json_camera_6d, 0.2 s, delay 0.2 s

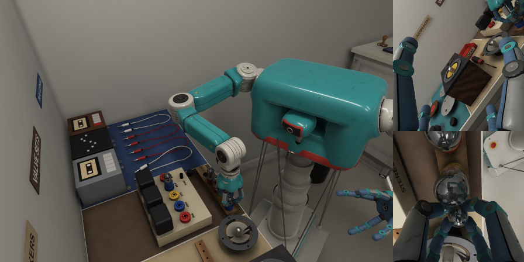R 112 232 890, 6 80 59, 89 23 -40, 22, tips 0 -17 124, 16 0 124, 0 18 124, -19 0 124. L 415 212 669, -99 17 -3, -11 -49 87, 126, tips 0 73 123, 73 0 123, 0 -73 123, -73 0 123. Base. Camera 783, -5 -81 -59
{"right": {"position": [0.112, 0.232, 0.890], "rotation": [0.453, -0.549, 0.703, 0.890, 0.228, -0.395], "gripper": 0.022, "thumb": [0.000, -0.017, 0.124], "index": [0.016, 0.000, 0.124], "middle": [0.000, 0.018, 0.124], "ring": [-0.019, 0.000, 0.124]}, "left": {"position": [0.415, 0.212, 0.669], "rotation": [-0.130, -0.857, -0.500, -0.107, -0.489, 0.866], "gripper": 0.126, "thumb": [0.000, 0.073, 0.123], "index": [0.073, 0.000, 0.123], "middle": [0.000, -0.073, 0.123], "ring": [-0.073, 0.000, 0.123]}, "base": [0.000, 0.000, 0.000]}

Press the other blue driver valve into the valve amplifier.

{"right": {"position": [0.092, 0.201, 0.865], "rotation": [0.556, -0.518, 0.650, 0.830, 0.292, -0.476], "gripper": 0.005, "thumb": [0.000, 0.012, 0.101], "index": [-0.024, 0.000, 0.088], "middle": [0.000, -0.022, 0.089], "ring": [0.021, 0.000, 0.089]}, "left": {"position": [0.415, 0.212, 0.669], "rotation": [-0.130, -0.857, -0.499, -0.107, -0.488, 0.866], "gripper": 0.126, "thumb": [0.000, 0.073, 0.123], "index": [0.073, 0.000, 0.123], "middle": [0.000, -0.073, 0.123], "ring": [-0.073, 0.000, 0.123]}, "base": [0.000, 0.000, 0.000]}
